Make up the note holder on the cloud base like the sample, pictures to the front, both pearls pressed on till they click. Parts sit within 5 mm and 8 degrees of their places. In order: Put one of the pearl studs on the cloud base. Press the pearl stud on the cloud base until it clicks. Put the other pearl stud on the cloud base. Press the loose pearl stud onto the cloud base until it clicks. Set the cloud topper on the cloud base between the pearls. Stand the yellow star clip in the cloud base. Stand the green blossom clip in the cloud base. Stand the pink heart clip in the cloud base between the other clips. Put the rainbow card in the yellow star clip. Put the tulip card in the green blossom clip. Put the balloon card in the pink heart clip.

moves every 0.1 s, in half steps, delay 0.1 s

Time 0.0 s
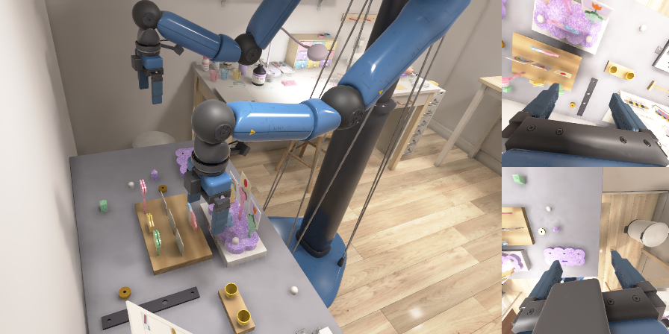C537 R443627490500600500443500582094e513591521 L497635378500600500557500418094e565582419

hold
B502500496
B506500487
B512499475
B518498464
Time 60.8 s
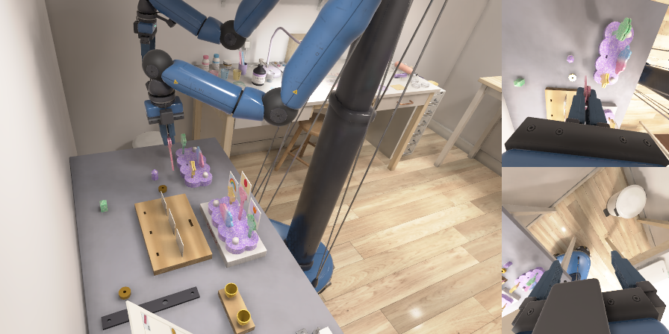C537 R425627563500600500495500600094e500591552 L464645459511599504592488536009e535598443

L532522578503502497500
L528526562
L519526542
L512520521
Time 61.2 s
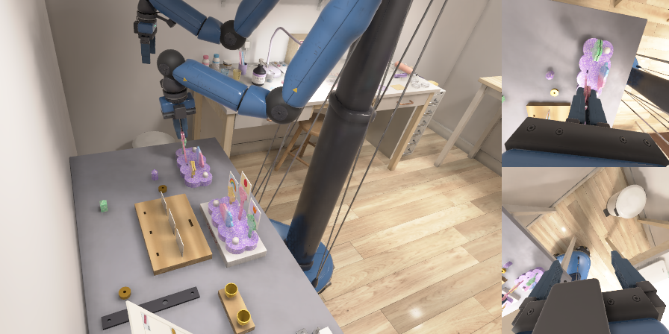C537 R425627563500600500495500600094e500591552 L471650475513599504593486535009e538599447

L505512509
hold
L500502500
L500500500
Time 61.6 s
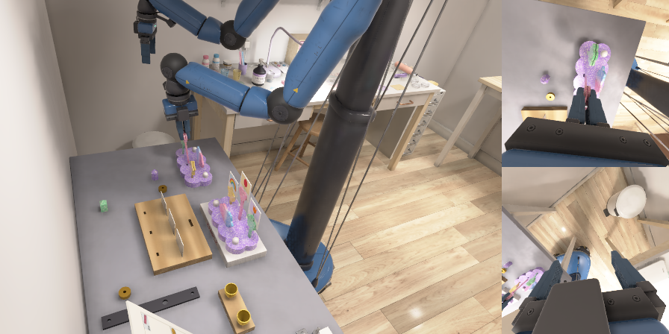C537 R424627563500600500495500600094e500591552 L472653477513599505593486535009e539599448

hold
hold
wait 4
L500502500
L500506500501498502500
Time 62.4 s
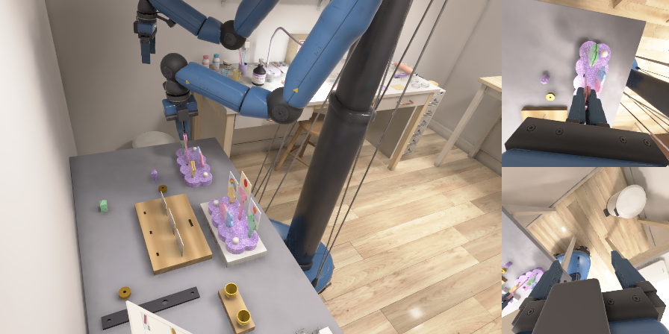C537 R425627563500600500495500600094e500591552 L472653477513599505593486535009e539599448

L500508500
L500508500500498500500
L500506500
L497504499
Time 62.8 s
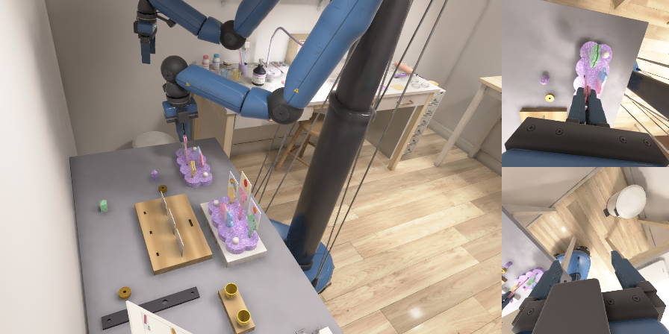C537 R425627563500600500495500600094e500591552 L471655477513599505592486537009e540599448

L495502498
L495502498
L495502498
L497504497
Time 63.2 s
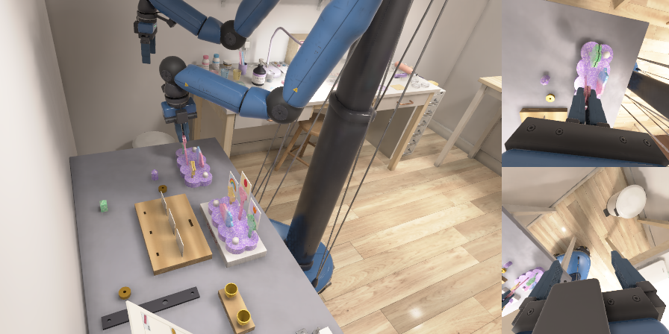C537 R425627563500600500495500600094e500591552 L471655476513599505592486536009e539599448

L500506500499500503500
L503504501498500507500
L505504502497500510500
L508504504497500510500
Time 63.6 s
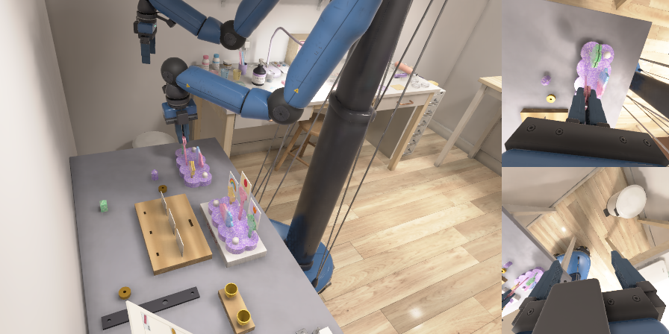C537 R425627563500600500495500600094e500591552 L471656476510599505592489537009e540600448

L508506504496500508500
L508506504496500506500
L510506503498500505500
L510504503499500504500
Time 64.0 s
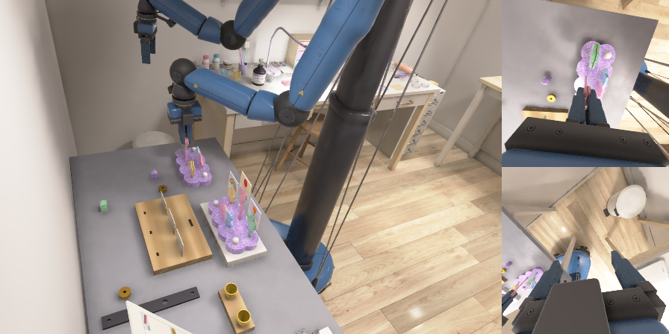C537 R425627563500600500495500600094e500591552 L473657477504600501593495537009e544601447

L510504503499500504500
L507506502499500504500
L505506502499500503500
L503504501
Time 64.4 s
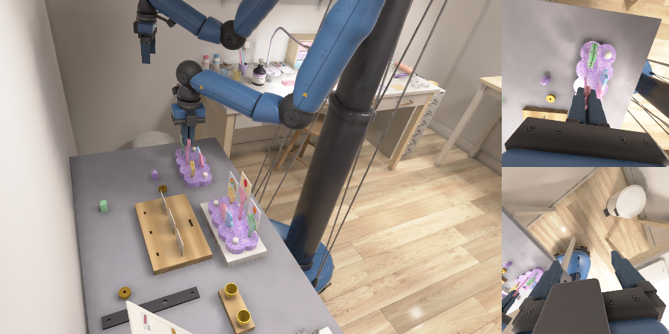C537 R425627563500600500495500600094e500591552 L474658478500600501593500537009e548601446

hold
hold
L502502499500500500515
hold
hold
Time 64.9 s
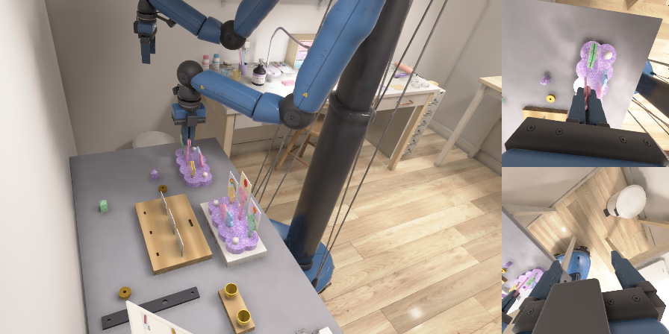C537 R425627563500600500495500600094e500591552 L474658478500600500593500537009e548602446

hold
hold
hold
L500490500
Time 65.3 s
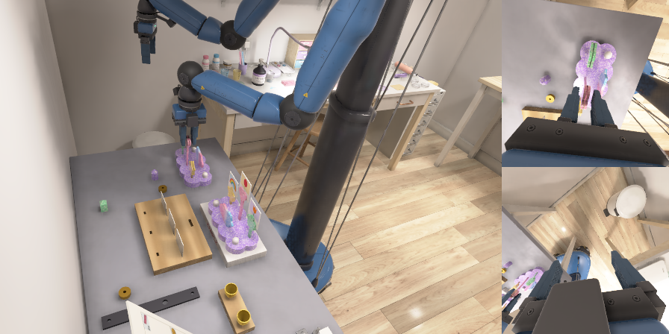C537 R425627563500600500495500600094e500591552 L474659478500600500593500537024e548602446

L500470500
L499450492
L494440466
L489448438
